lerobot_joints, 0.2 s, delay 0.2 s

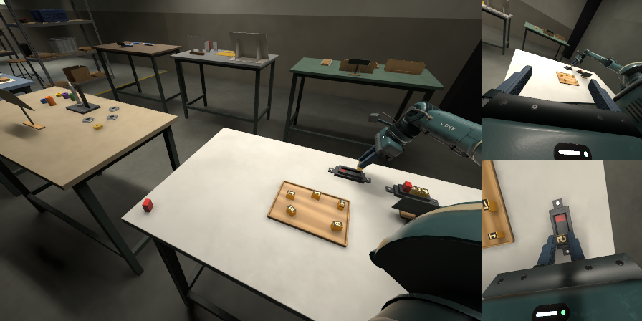R joints 49 80 -54 51 -69 76 -75, 418 -650 72, 31 26 -91, 63 -78 -1, 25. L joints -2 59 19 130 -51 52 -32, 368 190 319, 34 -94 -7, -91 -35 21, 110. Torso joints 413. Base. Head -25 38. Camera 107 -37 503, 71 -34 -62, -43 -90 0
{"right_j1.pos": 49.0, "right_j2.pos": 80.1, "right_j3.pos": -53.5, "right_j4.pos": 50.6, "right_j5.pos": -69.1, "right_j6.pos": 75.9, "right_j7.pos": -74.7, "right_grip.pos": 22, "left_j1.pos": -2.1, "left_j2.pos": 59.0, "left_j3.pos": 18.8, "left_j4.pos": 130.4, "left_j5.pos": -51.4, "left_j6.pos": 51.9, "left_j7.pos": -32.2, "left_grip.pos": 100, "t1.pos": 412.8, "forward.pos": 0.0, "left.pos": 0.0, "turn_left.pos": 0.0, "pan.pos": -25.4, "tilt.pos": 38.0}

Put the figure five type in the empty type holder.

{"right_j1.pos": 47.6, "right_j2.pos": 80.1, "right_j3.pos": -53.7, "right_j4.pos": 50.6, "right_j5.pos": -68.1, "right_j6.pos": 74.3, "right_j7.pos": -75.6, "right_grip.pos": 17, "left_j1.pos": -2.1, "left_j2.pos": 58.9, "left_j3.pos": 18.9, "left_j4.pos": 130.4, "left_j5.pos": -51.4, "left_j6.pos": 51.9, "left_j7.pos": -32.2, "left_grip.pos": 100, "t1.pos": 412.8, "forward.pos": 0.0, "left.pos": 0.0, "turn_left.pos": 0.0, "pan.pos": -25.4, "tilt.pos": 38.0}
